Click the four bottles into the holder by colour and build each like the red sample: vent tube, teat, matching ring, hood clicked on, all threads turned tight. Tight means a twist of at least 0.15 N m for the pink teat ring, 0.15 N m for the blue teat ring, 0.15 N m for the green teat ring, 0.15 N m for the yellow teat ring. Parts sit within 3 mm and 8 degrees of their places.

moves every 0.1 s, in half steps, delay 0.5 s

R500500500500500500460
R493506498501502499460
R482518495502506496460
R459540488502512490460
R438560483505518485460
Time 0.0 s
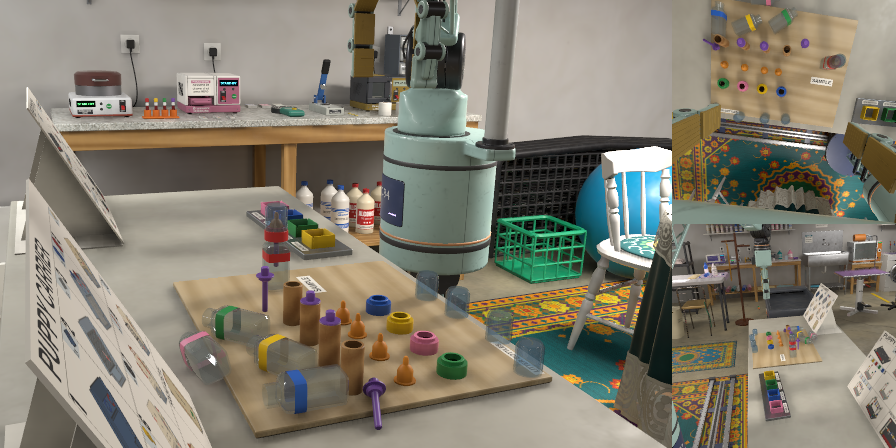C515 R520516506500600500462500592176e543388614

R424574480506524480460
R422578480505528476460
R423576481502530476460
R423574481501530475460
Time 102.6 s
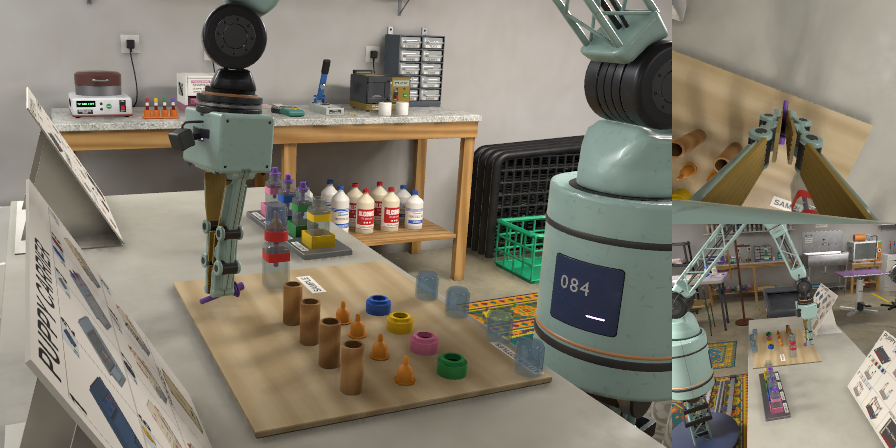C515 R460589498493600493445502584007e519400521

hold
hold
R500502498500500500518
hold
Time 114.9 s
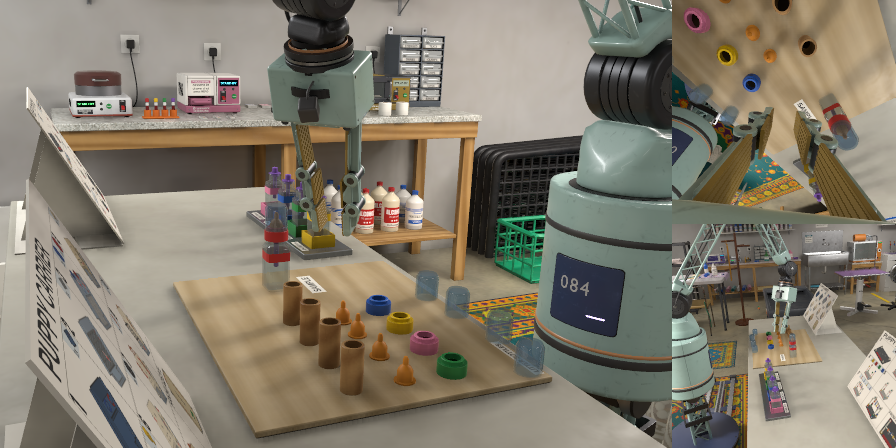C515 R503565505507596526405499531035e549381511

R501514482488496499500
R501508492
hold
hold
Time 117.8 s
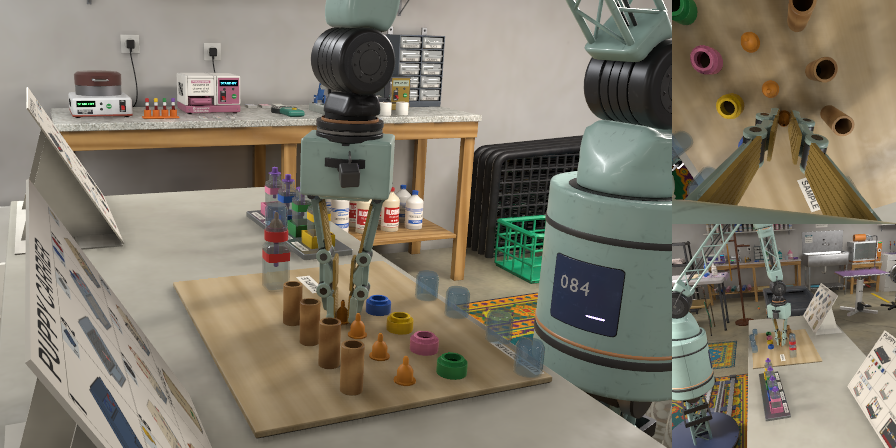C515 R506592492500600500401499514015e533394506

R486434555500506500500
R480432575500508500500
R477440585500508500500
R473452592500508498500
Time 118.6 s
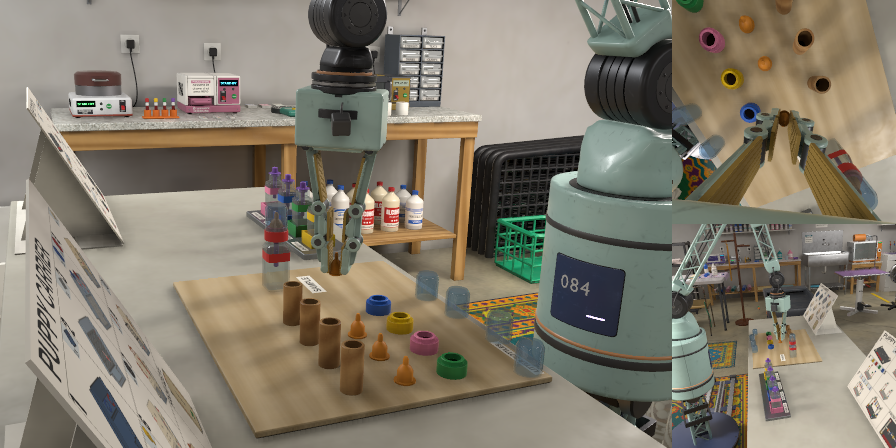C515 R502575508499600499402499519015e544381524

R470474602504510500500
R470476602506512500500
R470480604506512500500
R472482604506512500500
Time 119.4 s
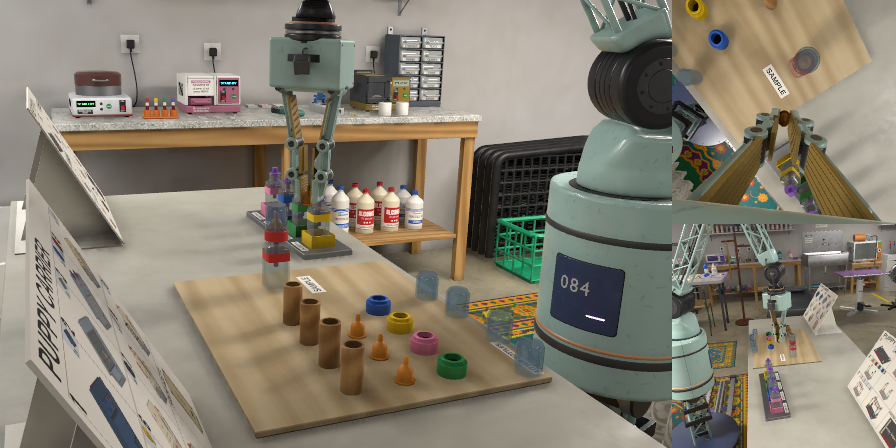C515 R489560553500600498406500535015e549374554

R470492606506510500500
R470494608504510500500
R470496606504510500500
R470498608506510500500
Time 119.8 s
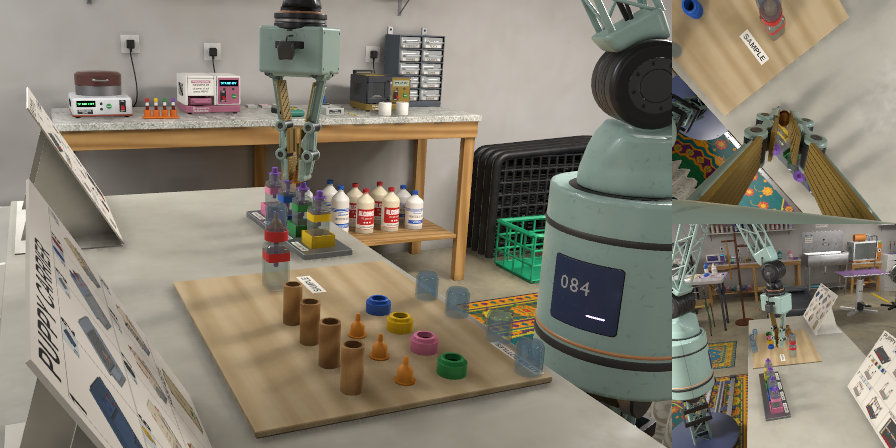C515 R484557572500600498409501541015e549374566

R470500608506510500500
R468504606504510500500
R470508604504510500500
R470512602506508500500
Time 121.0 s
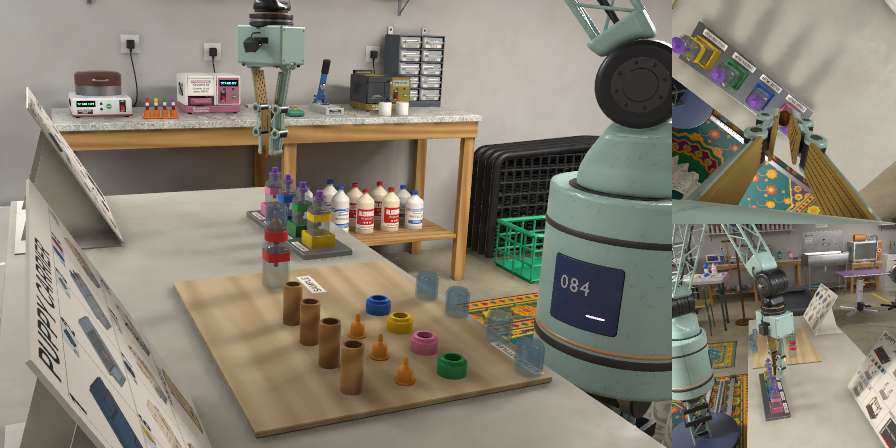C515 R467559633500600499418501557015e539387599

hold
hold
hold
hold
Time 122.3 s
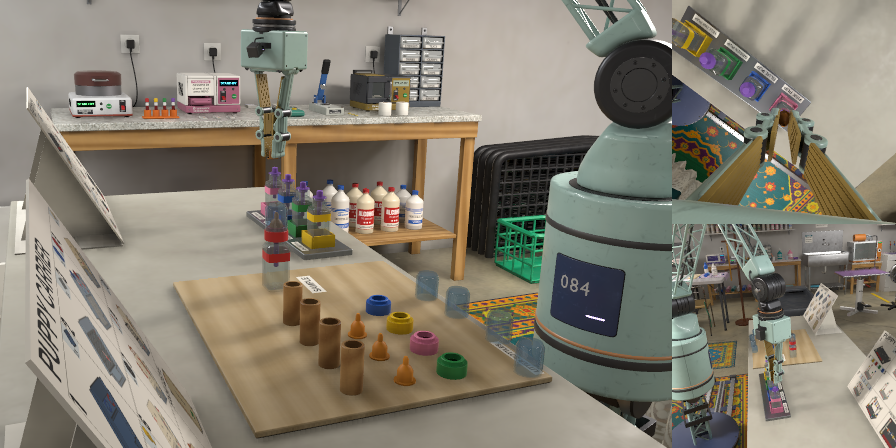C515 R469561638500600500419500558015e539388602

R500516500
R500514500
R500514500
R500516500
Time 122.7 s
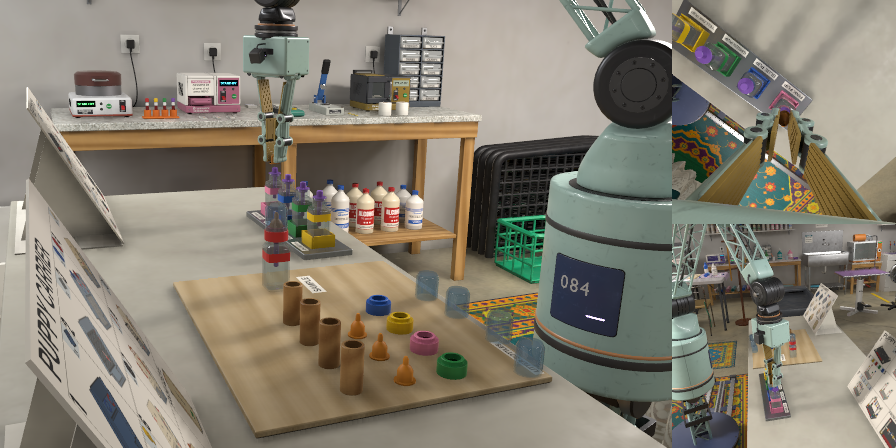C515 R470564639500600500419500558015e538389603

R500516500
hold
R500500500
hold
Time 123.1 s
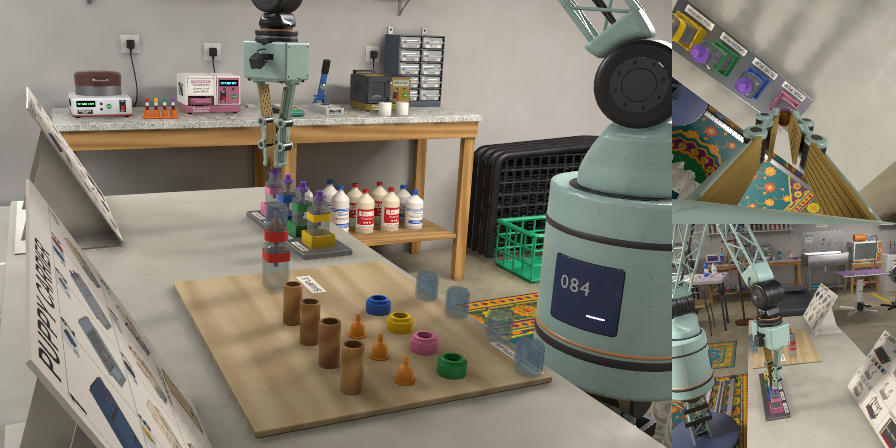C515 R470566639499600500418500558016e537391604

hold
R500498500500500500514
hold
R500500500
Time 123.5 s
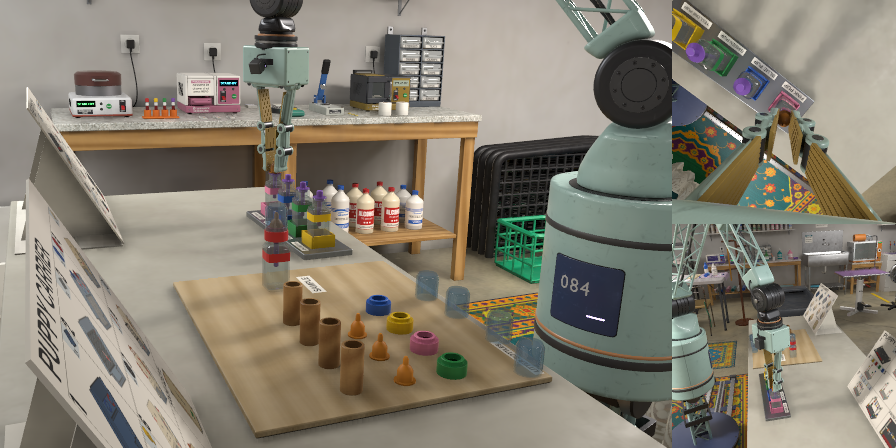C515 R470568639500600500418500558018e535392604

hold
R500498500
R500482500
R502466496500500500503
R512452481500502500500
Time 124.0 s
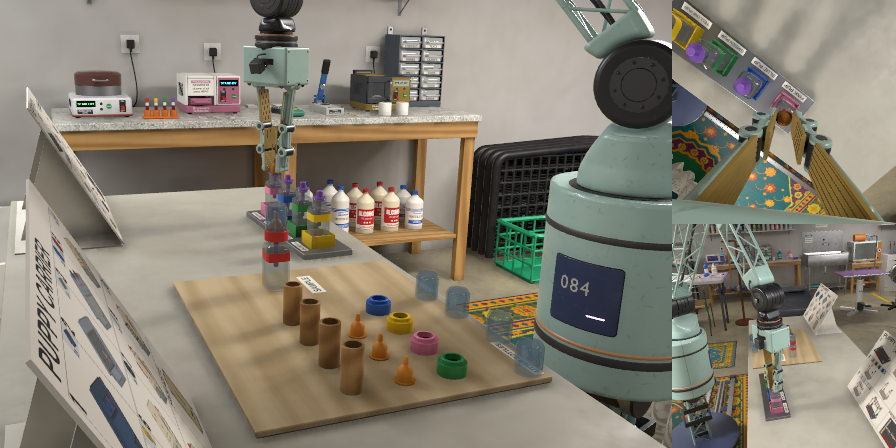C515 R470568639500600500418500558032e535392604

R521450462500504500500
R533462432500506500500
R543480409500508498500
R544494397500508498500
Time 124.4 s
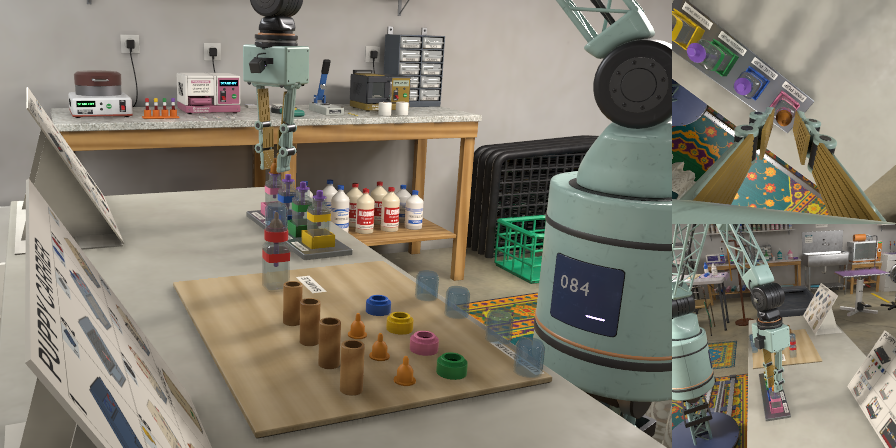C515 R470566639500600500419500558032e538390603

R544498395498508498500
R542504395498510498500
R540508395496512498500
R538510393496512498500
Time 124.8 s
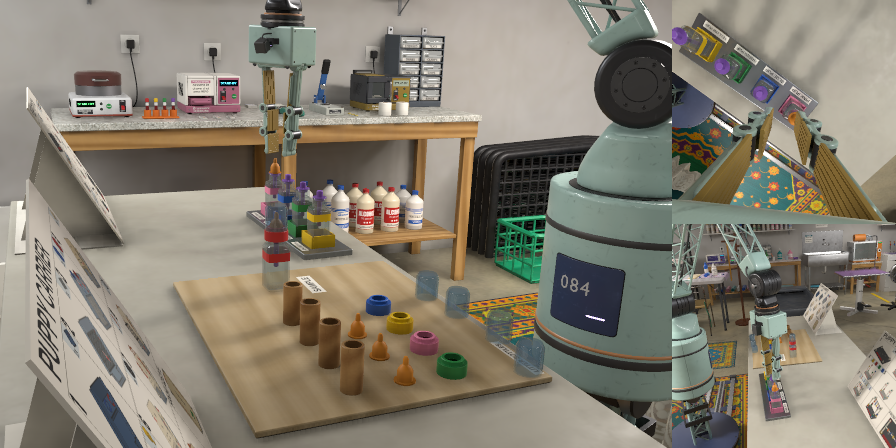C515 R475557628499600501421499561035e546381593

R536510392496510498500
R532512392496510498500
R532514392496512498500
R530516392494512498500
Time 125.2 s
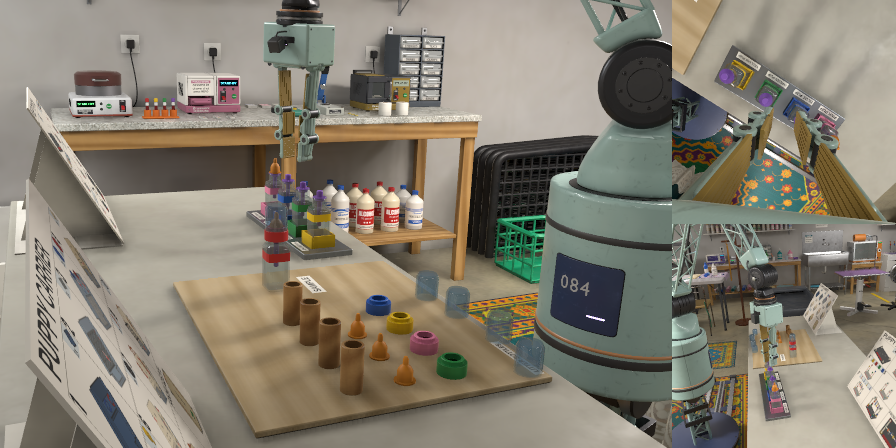C515 R485557603499600502426498567035e550375581

R526516392494512500500
R526518392494512500500
R525518388496512498500
R521518389496512498500
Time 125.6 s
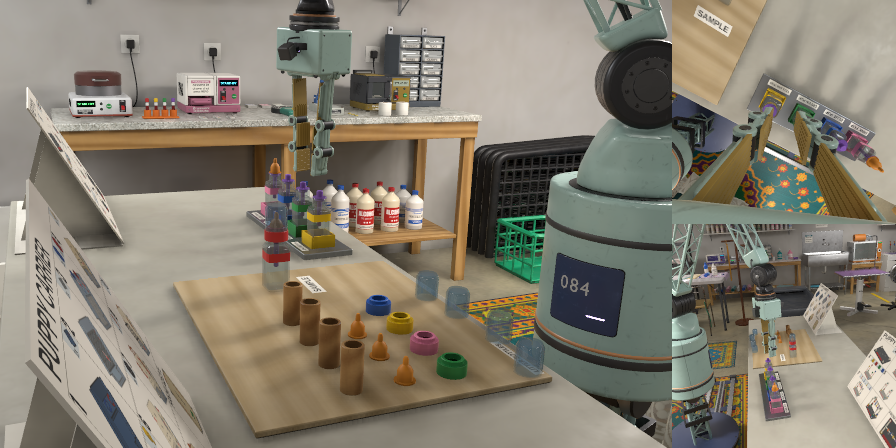C515 R492559583499600503431497573035e552373568

R519518389494512500500
R517518389494512500500
R515520387494512498500
R511520386494512498500
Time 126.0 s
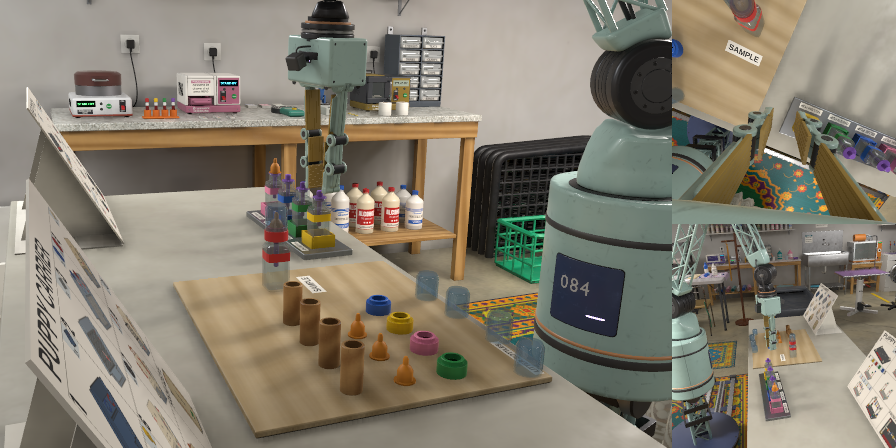C515 R498562559499600502438497579035e552373555

R509518386494512500500
R507520386494510500500
R507520386494510500500
R503520386494510500500
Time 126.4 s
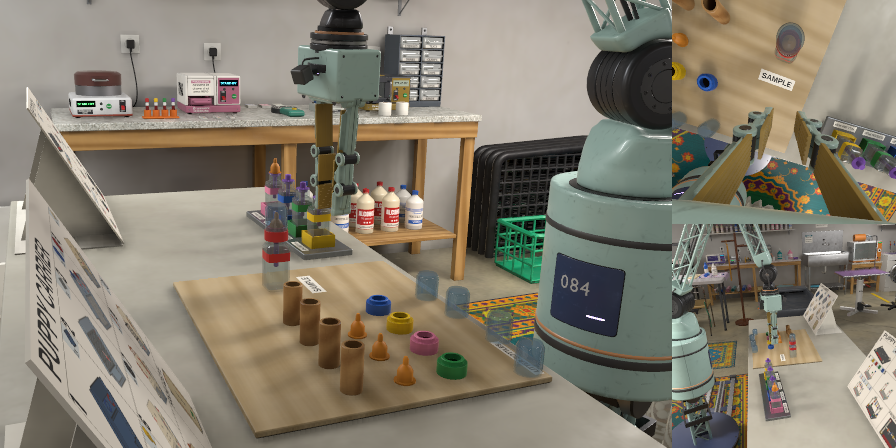C515 R503567533500600503447497585035e550374540

R501518386494510500500
R499520388494508500500
R498516396494508500500
R496512419
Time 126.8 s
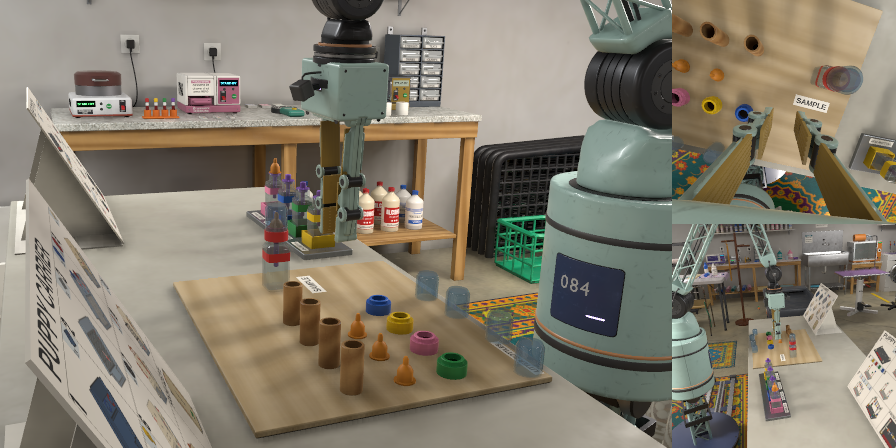C515 R504570512500600503453497588035e549378524

R496508446496504500500
R496504470
R499504484
hold
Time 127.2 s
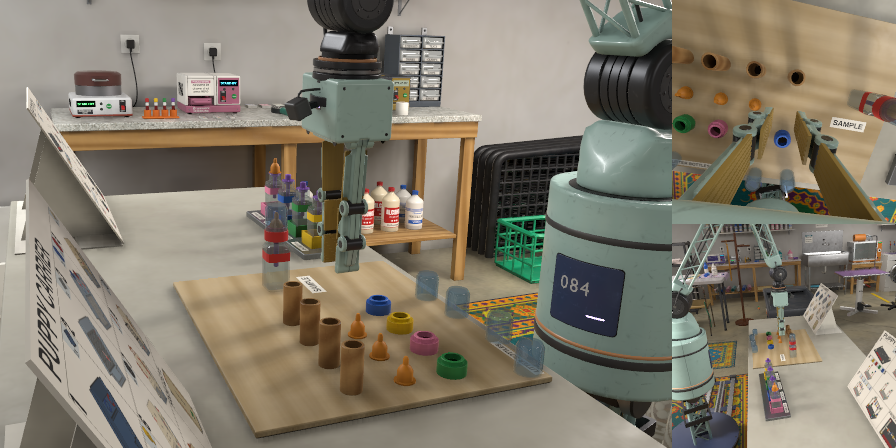C515 R504574486499600503460497592035e548383509

R498500498496500500500
hold
R500500500
hold
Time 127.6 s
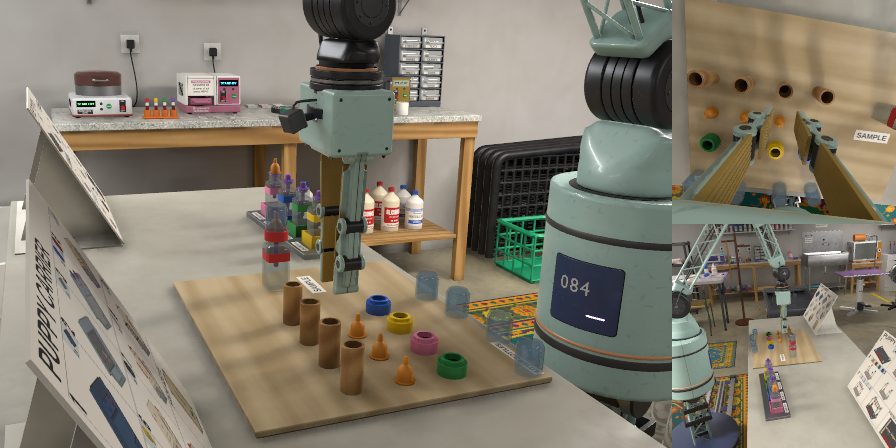C515 R504575478500600502462498592035e548384504

hold
R508508505
R519518510
R533532513
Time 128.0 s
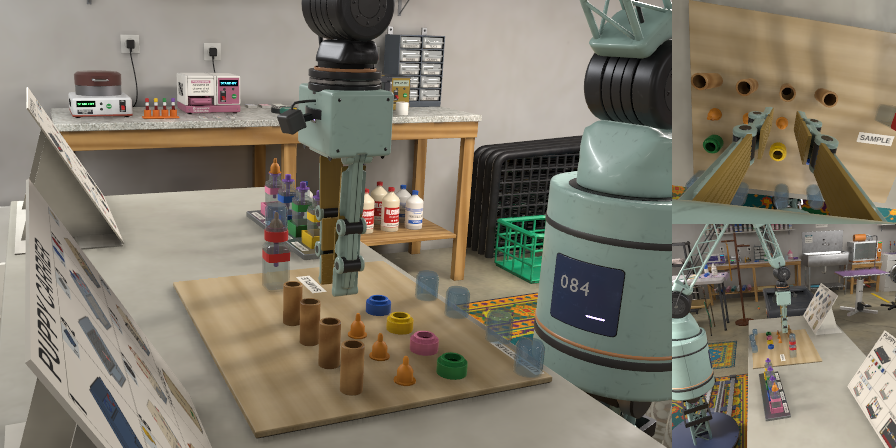C515 R504575478500600500462499592035e547384505

R537542515
R527552512
R510554505
R502546500
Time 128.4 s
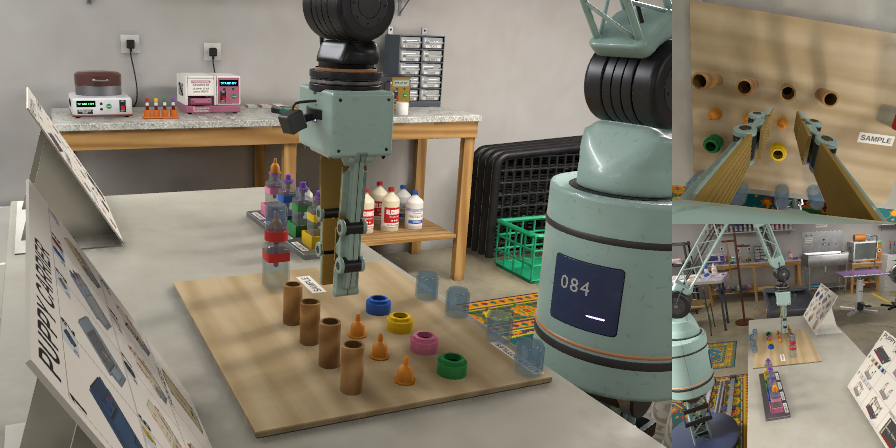C515 R505576478500600500462500592035e547385504

R500530500
R500516500
R500508500
hold
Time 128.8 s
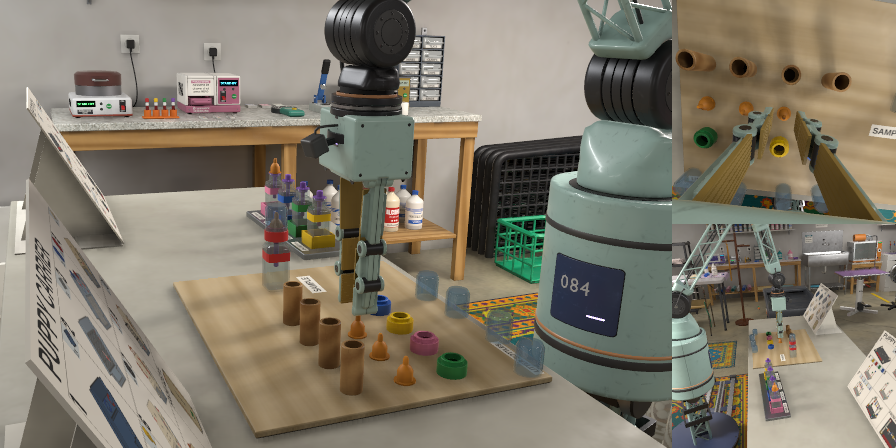C515 R511586481499600500462500592035e541390500

hold
R500500500500500500478
hold
hold
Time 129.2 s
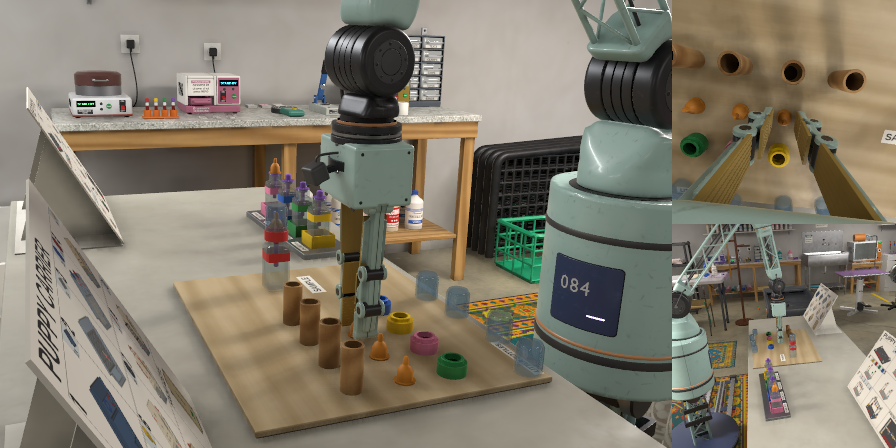C515 R511592481500600500462500592035e538394498

hold
hold
hold
hold
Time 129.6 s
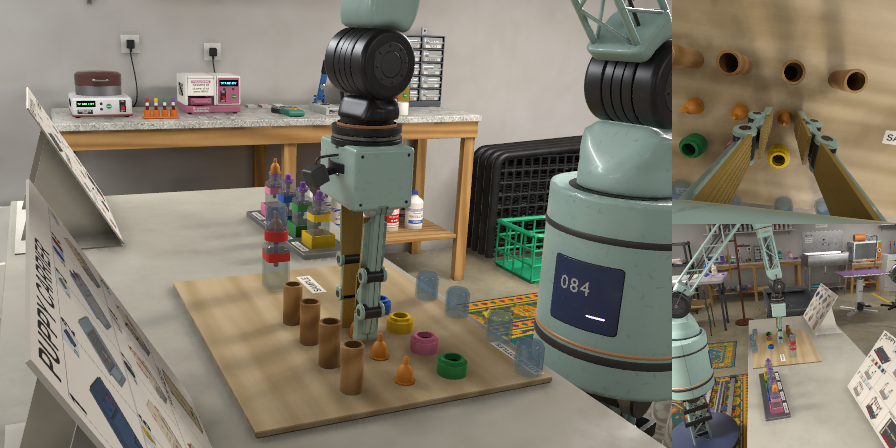C515 R511592481500600500462500592029e538394498

hold
hold
hold
R500500498
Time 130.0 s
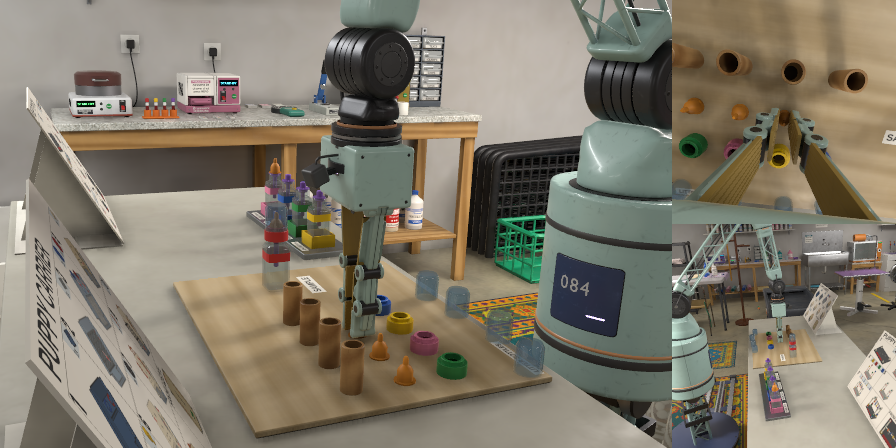C515 R511592481500600500462500592015e538394498

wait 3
R500484504
R497468514
R489456541
R478454571
R475454592
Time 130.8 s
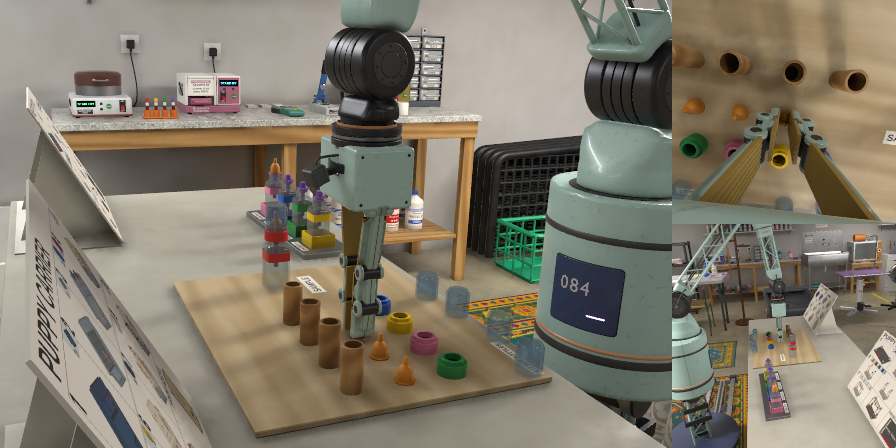C515 R511592481500600500462500592015e538394497

R474460598
R470470600502498500500
R470474604
R472476604
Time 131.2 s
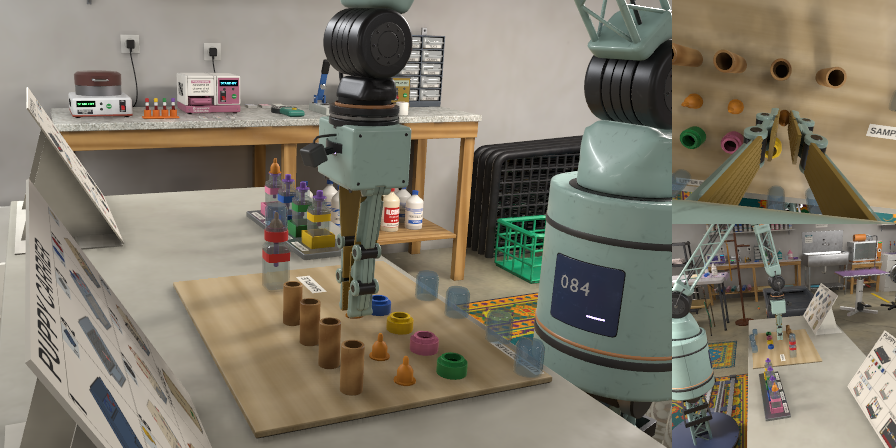C515 R509584489500600500462500592015e542387507

R470476604
R470478606
R470480608506498500500
R470482606
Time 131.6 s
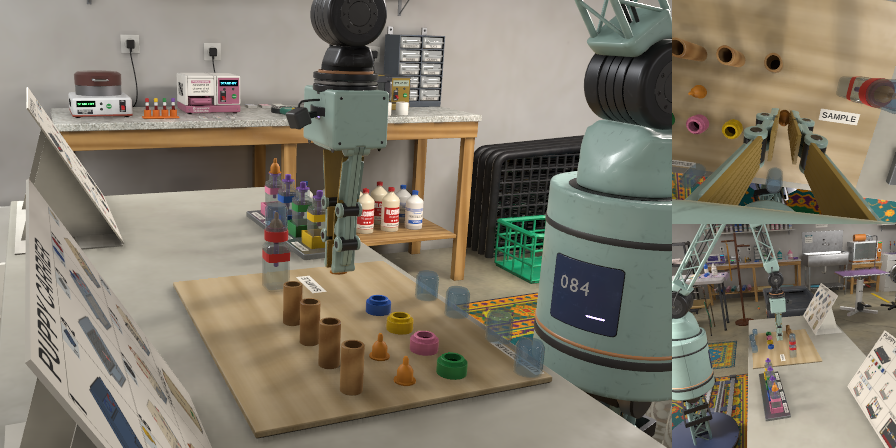C515 R502576513500600498461501592015e542381525

R470484606
R472486606
R472486606
R470486606504498500500
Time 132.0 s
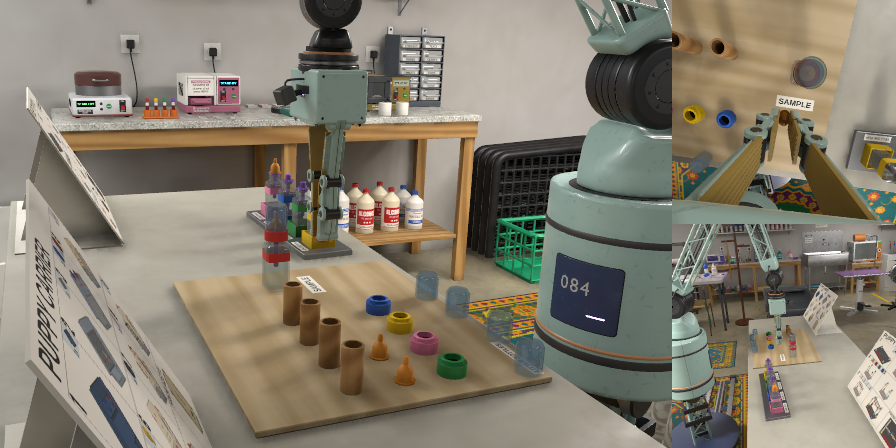C515 R496571535500600498460501592015e543378542

R470486606
R470486608
R470486606
R470488608
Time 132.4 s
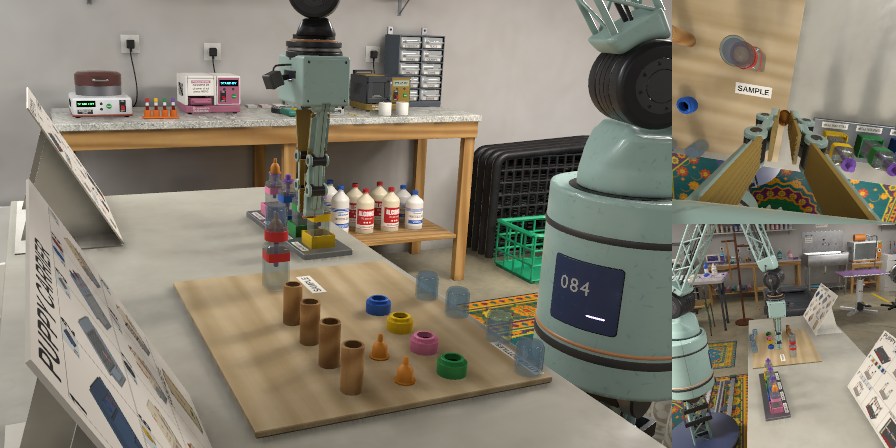C515 R490567558500600498460501592015e543378556

R470488606506498500500
R470488606
R470486606
R470488604
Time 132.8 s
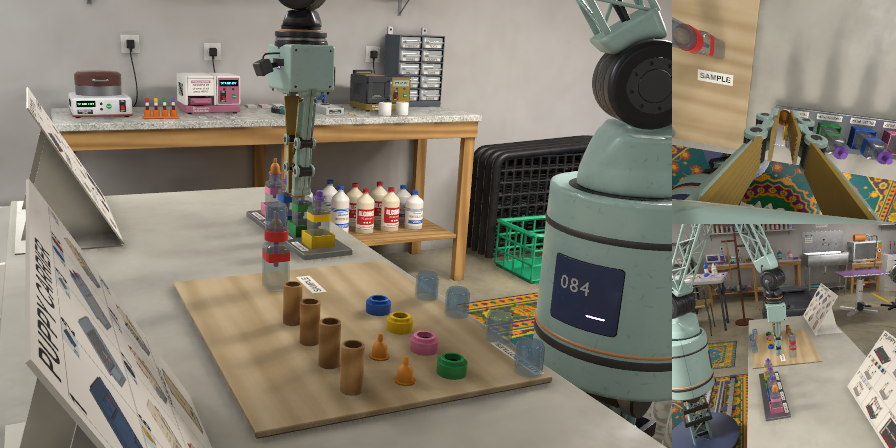C515 R483564581500600498459502591015e543378570

R472488596
R478492573
R484494547
R490496525
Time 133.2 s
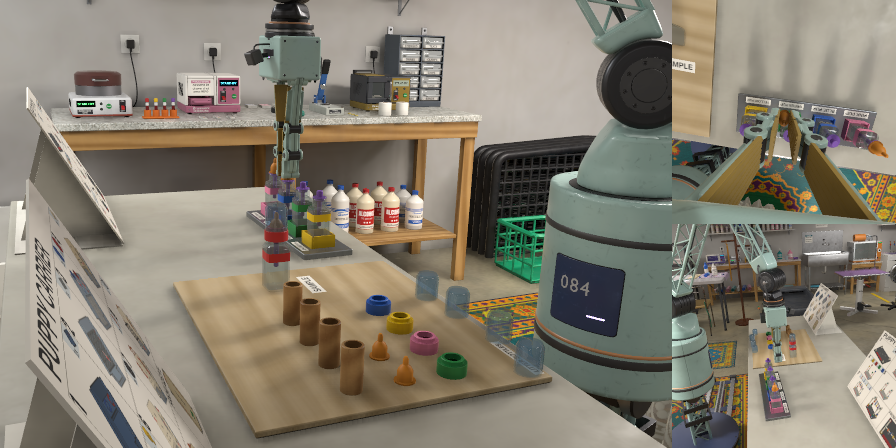C515 R478561600500600498458502591015e543380582

R495498512
R500500504
hold
hold
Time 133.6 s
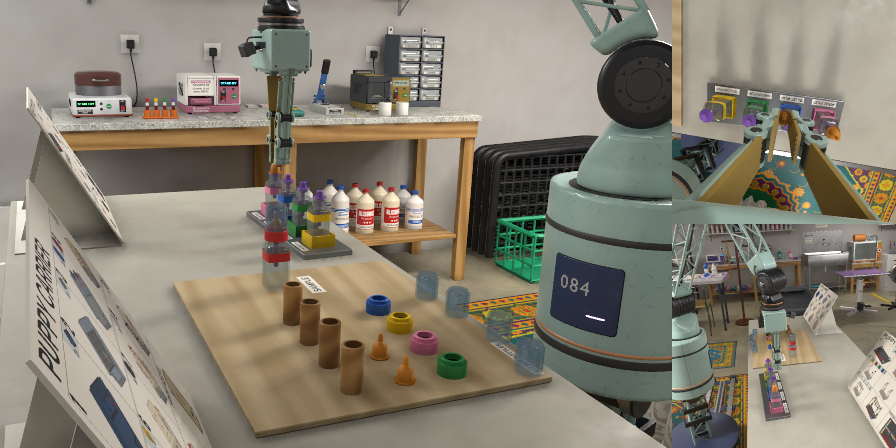C515 R473559617500600499458501591015e542383590

hold
hold
hold
hold
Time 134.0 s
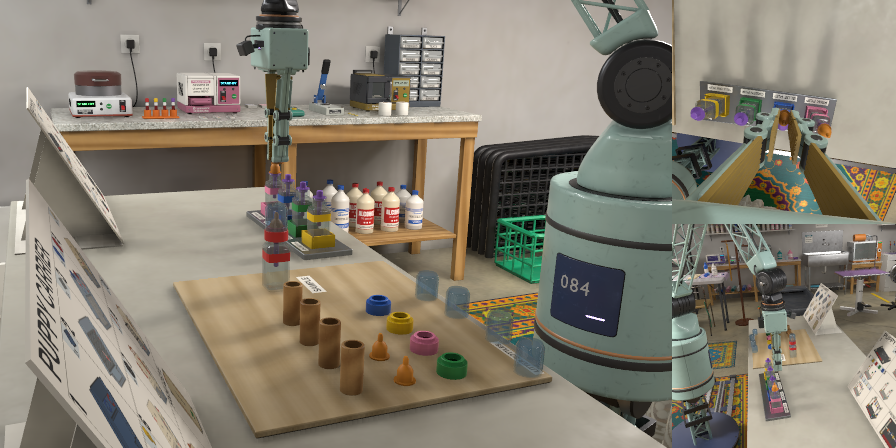C515 R473559618500600500458500591015e542383590

R510502505
R521506512
R525510514
R521510512
R516512505
R508514503
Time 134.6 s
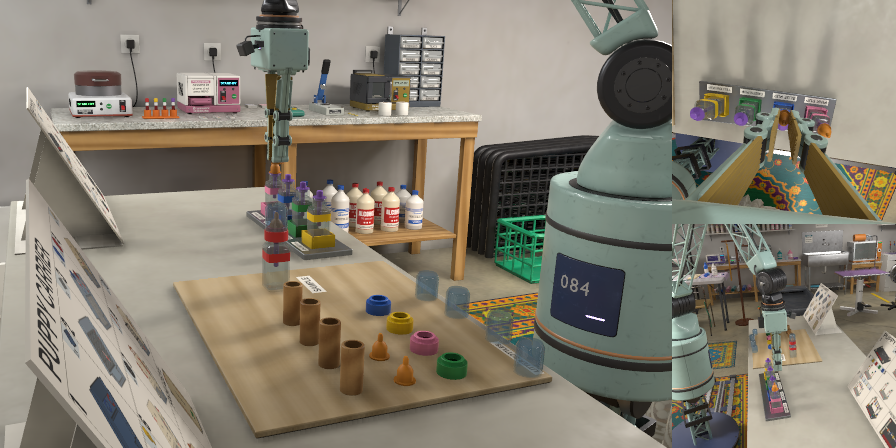C515 R473559618500600500458499591015e542382590

R502516502
R500516500
R500514500
R500514500
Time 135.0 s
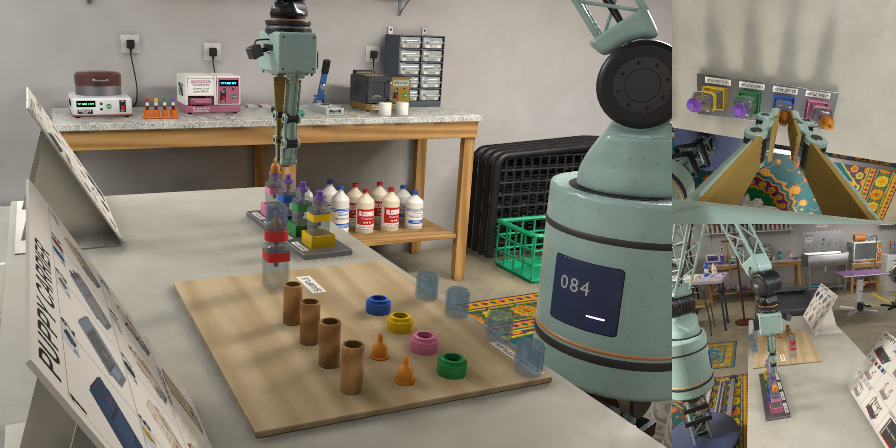C515 R478561620499600500458500591015e543382592

R500514500
R500514500
R500518500
R500514500500500498506
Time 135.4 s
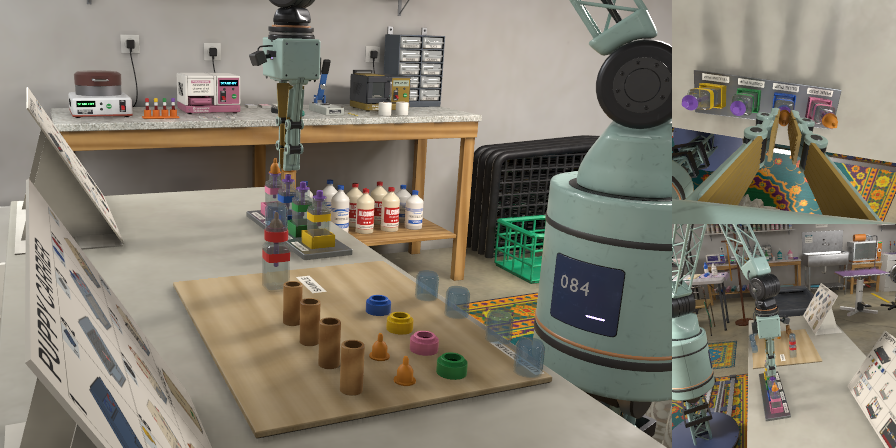C515 R478564621500600500458500591015e541384593

hold
hold
hold
hold
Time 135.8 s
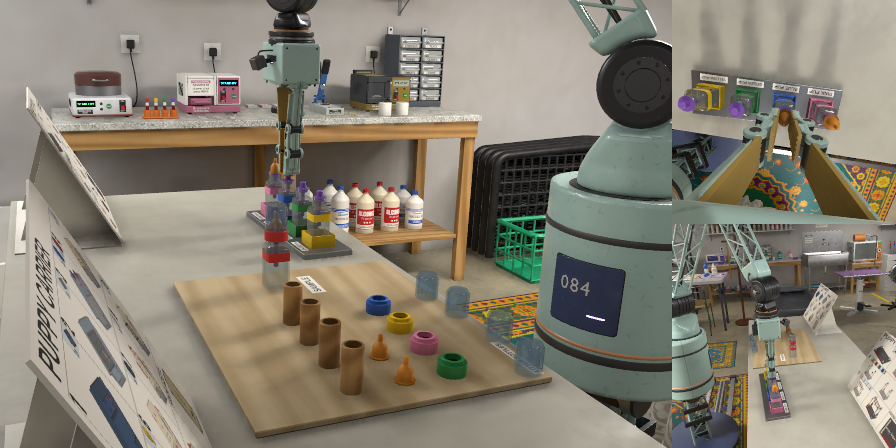C515 R478568621500600500458500591017e539385594

R500500500498498502514
hold
R500500500500500500500
hold
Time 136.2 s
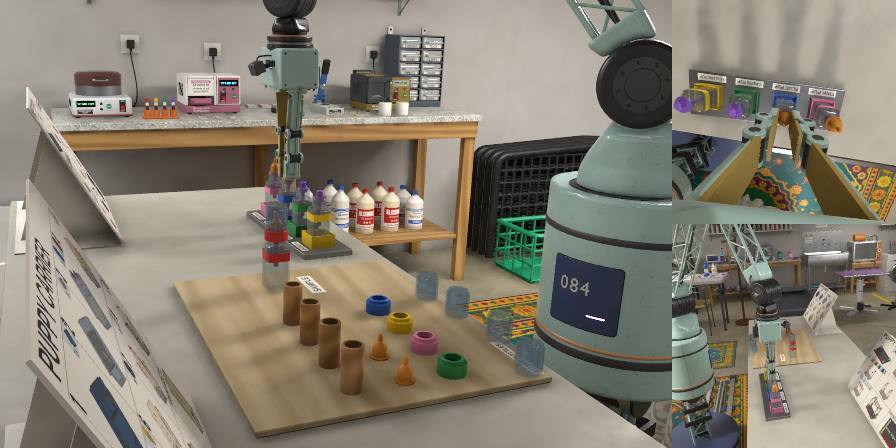C515 R478568621500600501458500591018e539386594

hold
hold
R500492500
R500476500
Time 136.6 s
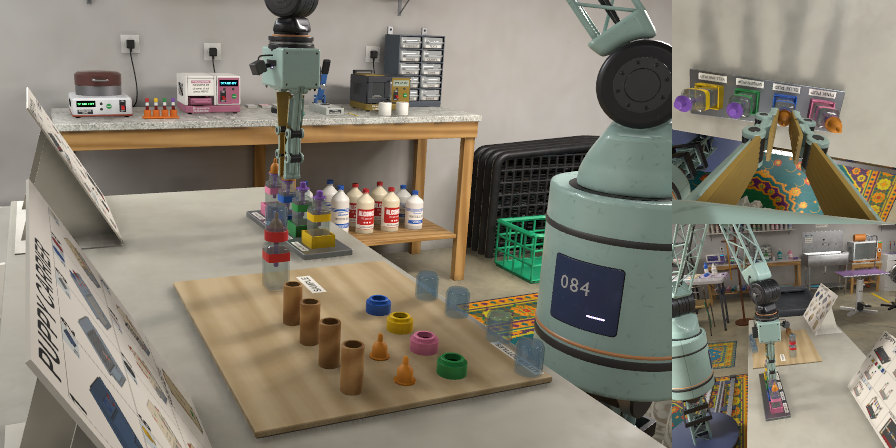C515 R478568621500600500458500591028e539386594

R503458490500500500503
R504448472
R510454445
R516472417
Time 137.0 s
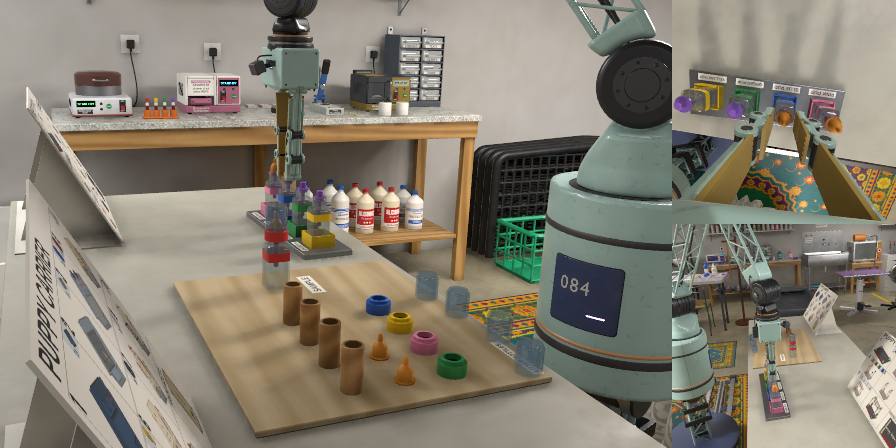C515 R478567621500600500458500591032e539385594

R522488397
R522496391
R522502391498502500500
R522506391
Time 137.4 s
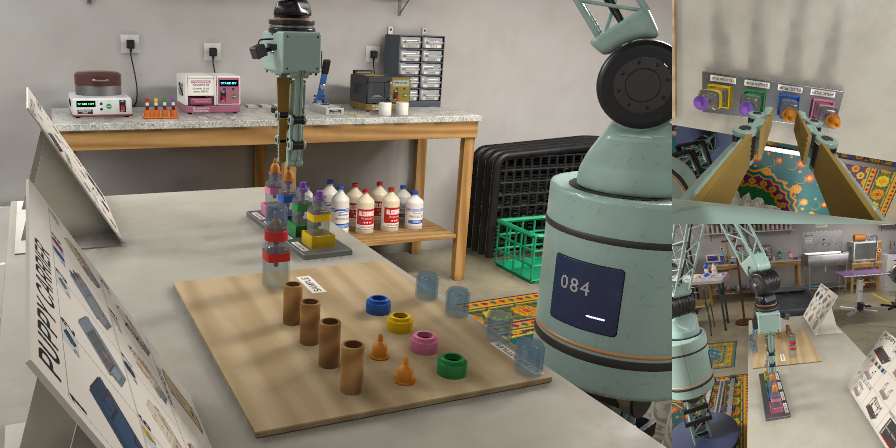C515 R479558615500600500458499591036e546379588

R522510391
R520512391
R520512391
R522512391
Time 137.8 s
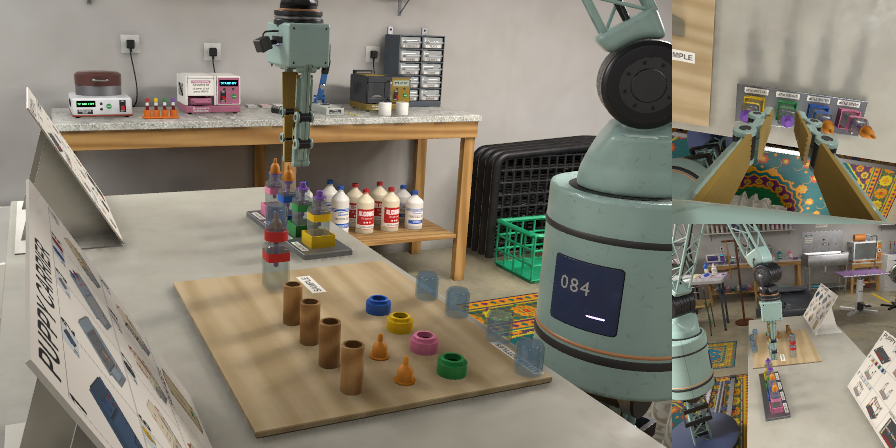C515 R484556592499600502458498591036e550375575

R522514391494502498500
R524516392
R522516393
R522516391
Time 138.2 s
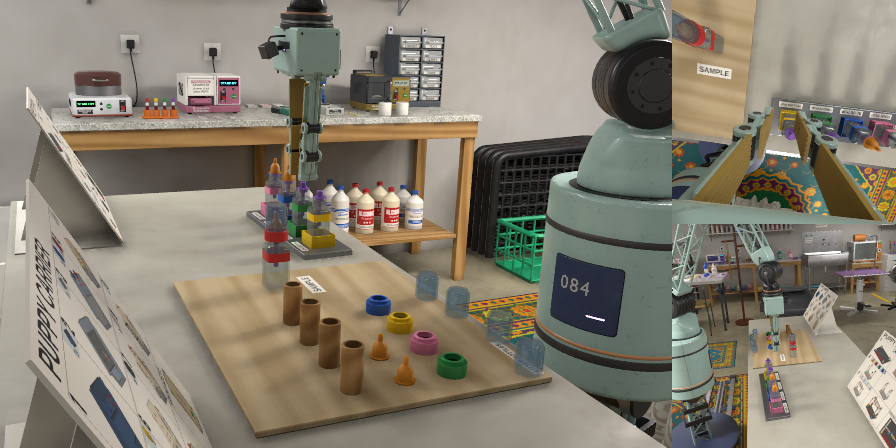C515 R489559566499600502459497591036e551373562

R520518391
R520520391
R522518391
R522518391494502500500
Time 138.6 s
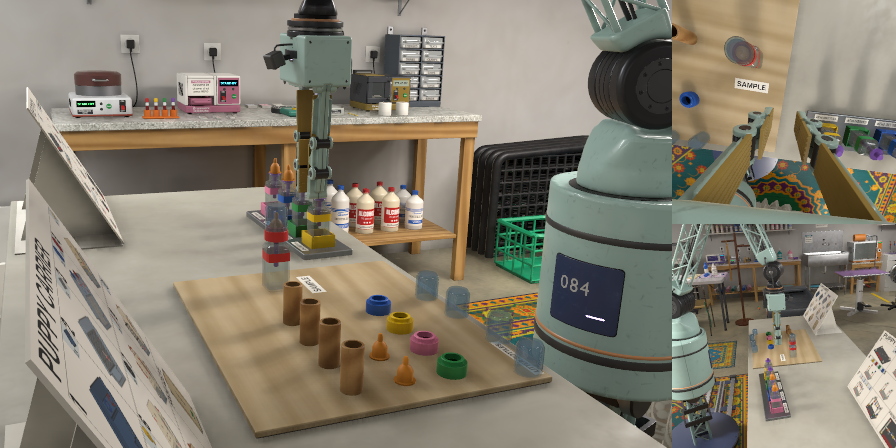C515 R494562543500600502460498591036e550373549

R522518391
R520520391
R520520391
R520520391
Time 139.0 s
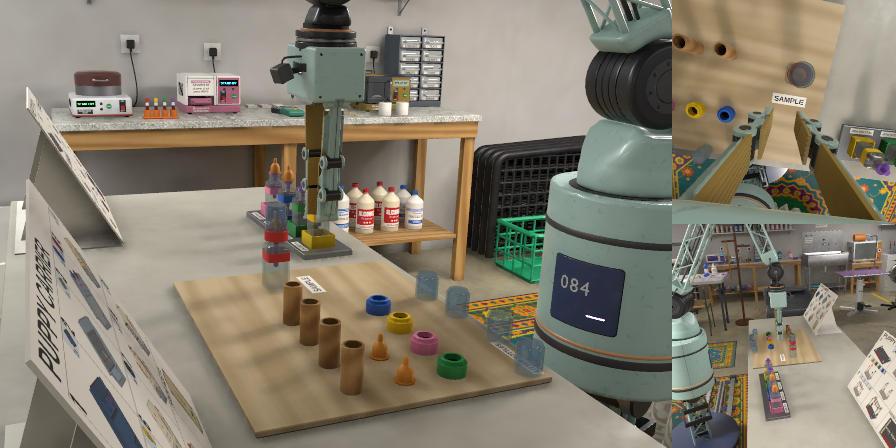C515 R499565520500600502460498592036e550375534

R522520391
R520520391496502500500
R520518393
R520518395
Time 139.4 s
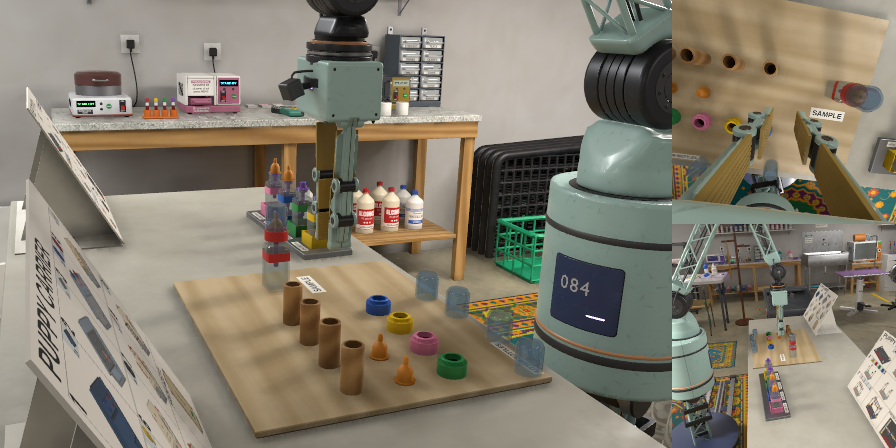C515 R504569497500600502461498592035e550378519

R517514413
R513510439
R507506462
R504504480
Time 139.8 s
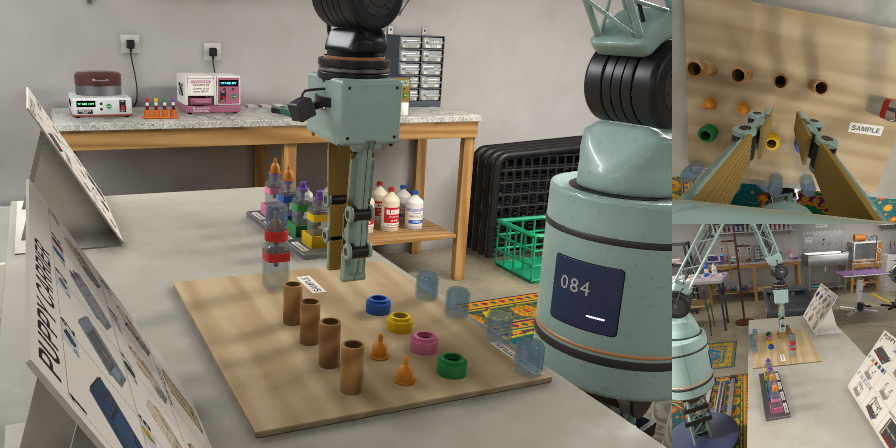C515 R508573474499600503461497592036e551382504

R501502490
hold
hold
hold
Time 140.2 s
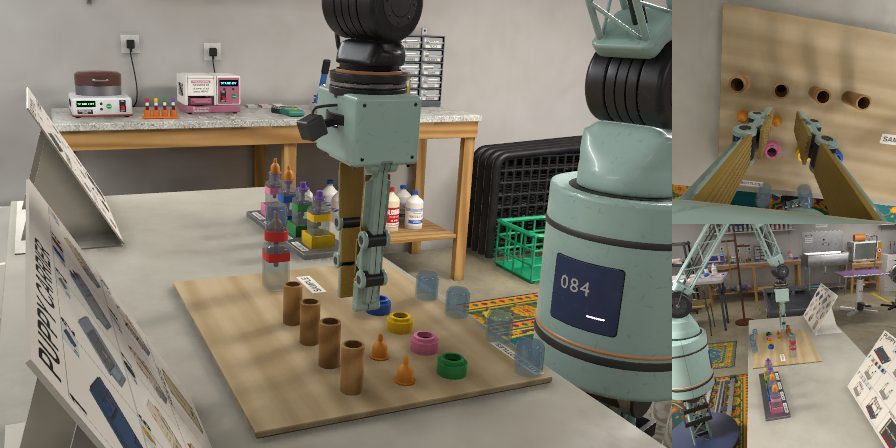C515 R511575463499600502461498592036e553385495

R508508505
R519518510
R531532512
R537544515
